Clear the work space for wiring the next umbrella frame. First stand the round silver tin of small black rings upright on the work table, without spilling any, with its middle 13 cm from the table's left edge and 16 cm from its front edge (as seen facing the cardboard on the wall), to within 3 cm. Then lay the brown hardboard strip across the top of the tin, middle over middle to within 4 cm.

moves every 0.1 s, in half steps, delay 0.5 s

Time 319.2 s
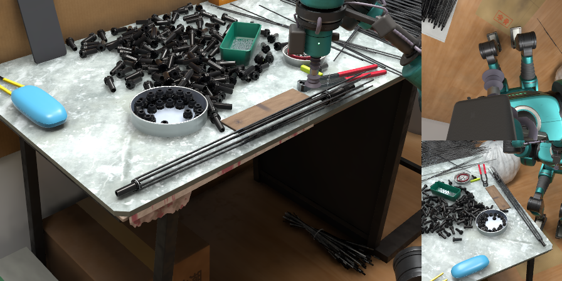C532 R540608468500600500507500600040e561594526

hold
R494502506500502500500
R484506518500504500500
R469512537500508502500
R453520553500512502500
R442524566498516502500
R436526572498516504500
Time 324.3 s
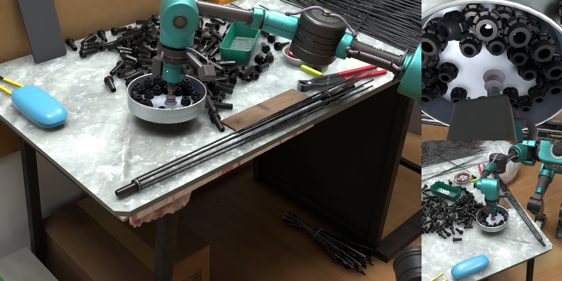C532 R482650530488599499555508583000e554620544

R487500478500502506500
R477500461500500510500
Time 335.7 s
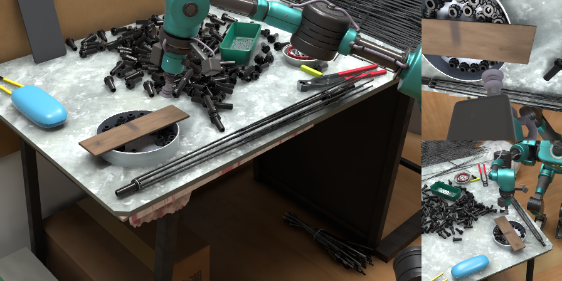C532 R483635514478598499554513583040e553615537

hold
hold
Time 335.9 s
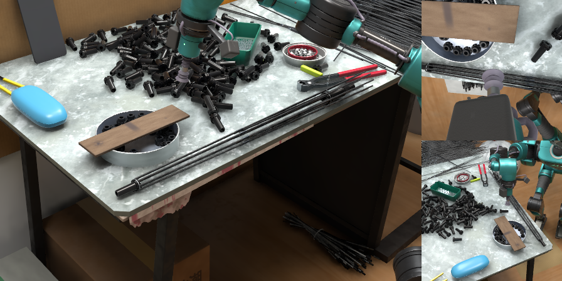C532 R490627514478598499554513583040e556611543

hold
hold
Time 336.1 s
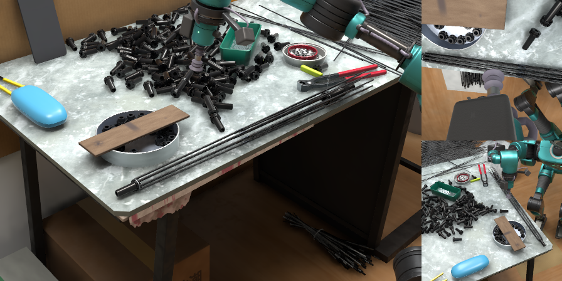C532 R496623514478598499554513583040e559609547

hold
hold
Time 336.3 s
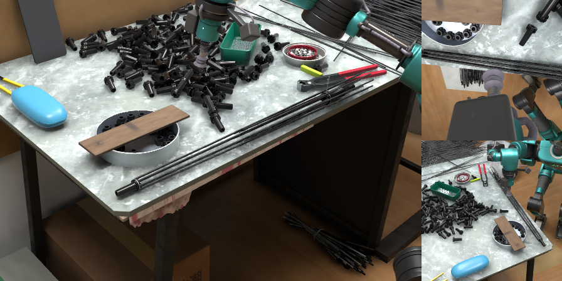C532 R497622514478598499554513583040e560608548

hold
hold
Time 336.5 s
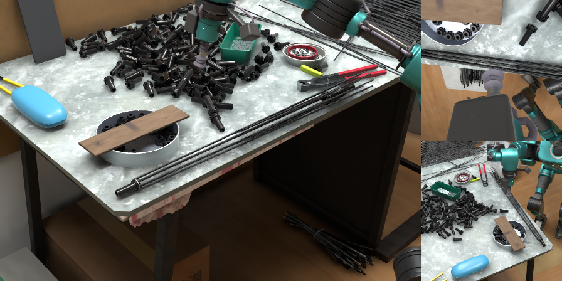C532 R497622514479598499554512583040e560608548

hold
hold
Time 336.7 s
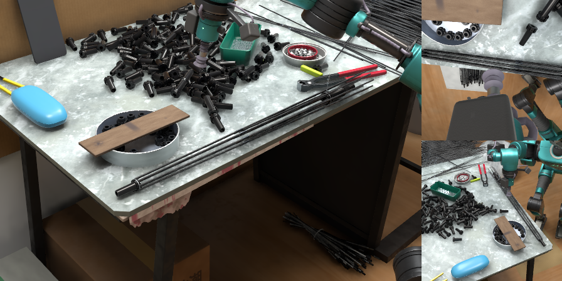C532 R497622514479598499554512583040e560608548

hold
hold
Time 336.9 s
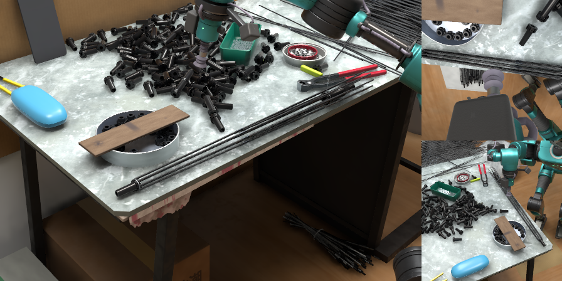C532 R497622514479598499554512583040e560608548

hold
hold
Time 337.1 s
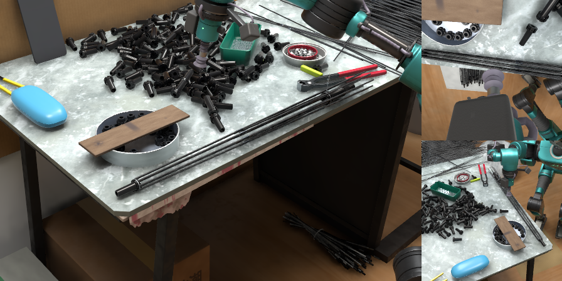C532 R497622514479598499554512583040e560608548

done
